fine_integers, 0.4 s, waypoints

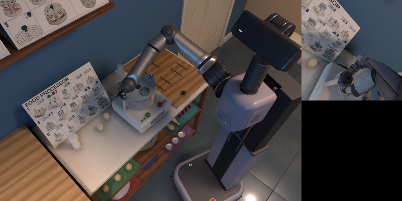R 430 -421 218, -1 1 -100, -6 -100 -1, 36, tips 12 14 104, 20 63 105, 6 62 105, -9 35 51. Base. Camera 663 388 1257, -27 -54 -80, -90 44 0
43012,-42055,21763,-31289,1009,108,3577,1210,1415,10441,2029,6263,10520,582,6242,10505,-895,3453,5093,0,0,0

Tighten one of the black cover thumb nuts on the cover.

43230,-41743,21669,-29528,-10543,4,3491,1282,1520,10467,2029,6243,10521,579,6195,10503,-849,3406,5549,11,-5,-1
